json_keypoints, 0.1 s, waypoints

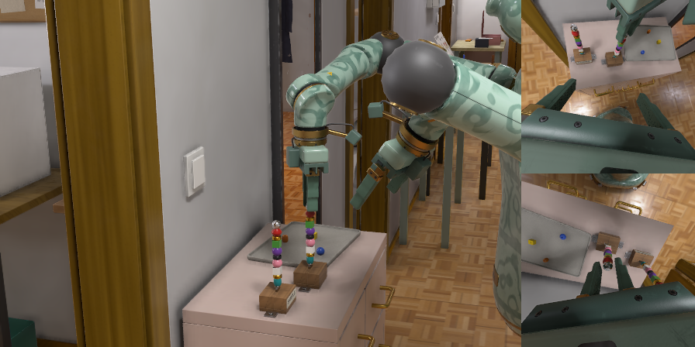R 505 -64 169, 1 0 -100, -30 95 0, 25. L 375 40 223, 48 -30 -83, -53 -85 0, 110. Camera 362 1358 617, 16 -95 -26, -99 -16 -2
{"right": {"points": [504.0, -64.5, 288.9, 511.4, -85.4, 168.9, 497.8, -42.8, 168.9]}, "left": {"points": [317.2, 76.1, 322.3, 340.6, -14.8, 223.2, 408.9, 95.8, 223.2]}}

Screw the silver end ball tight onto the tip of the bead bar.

{"right": {"points": [503.6, -64.4, 289.2, 509.3, -79.0, 169.2, 500.0, -48.6, 169.3]}, "left": {"points": [316.8, 75.7, 322.4, 340.2, -15.2, 223.4, 408.6, 95.4, 223.3]}}
